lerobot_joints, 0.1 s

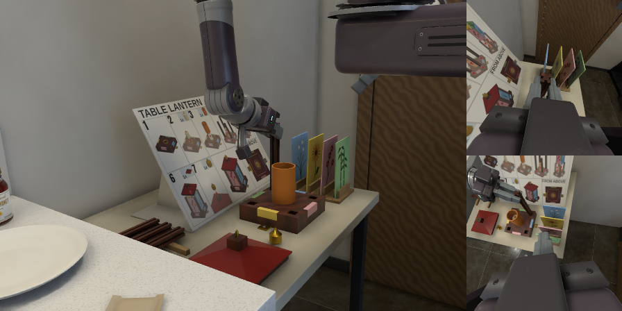R joints 26 20 44 134 -48 -53 -20, 325 -169 287, 54 40 -74, 59 -81 -1, 0. L joints 3 70 14 101 -74 -64 -7, 431 15 189, 24 -85 -47, -96 -27 -1, 17. Torso joints 910. Base. Camera -243 681 387, 75 -60 -26, -63 -78 -3
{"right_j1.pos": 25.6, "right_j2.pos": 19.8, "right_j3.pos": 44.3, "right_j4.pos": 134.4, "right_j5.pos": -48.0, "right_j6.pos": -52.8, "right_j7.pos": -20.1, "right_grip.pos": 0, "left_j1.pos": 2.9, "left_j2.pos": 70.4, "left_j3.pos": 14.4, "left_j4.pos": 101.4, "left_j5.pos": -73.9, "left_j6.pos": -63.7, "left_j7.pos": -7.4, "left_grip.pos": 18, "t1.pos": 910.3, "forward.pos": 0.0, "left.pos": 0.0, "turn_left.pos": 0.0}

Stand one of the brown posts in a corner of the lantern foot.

{"right_j1.pos": 25.6, "right_j2.pos": 19.7, "right_j3.pos": 44.2, "right_j4.pos": 134.5, "right_j5.pos": -48.1, "right_j6.pos": -52.7, "right_j7.pos": -20.0, "right_grip.pos": 0, "left_j1.pos": 2.8, "left_j2.pos": 70.7, "left_j3.pos": 14.4, "left_j4.pos": 101.1, "left_j5.pos": -73.7, "left_j6.pos": -63.4, "left_j7.pos": -7.4, "left_grip.pos": 0, "t1.pos": 910.0, "forward.pos": 0.0, "left.pos": -0.1, "turn_left.pos": 0.0}
